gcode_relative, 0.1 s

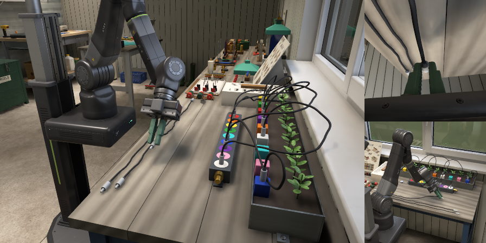R 420 -300 919, -5 -62 -78, 100 -9 0, 11. Base. Camera 678 -957 1278, -24 89 -39, 97 25 -1

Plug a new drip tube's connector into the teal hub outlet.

G91 G1 X8.5 Y6.4 Z8.7 A3.4 B-0.4 C-2.2 S0.4
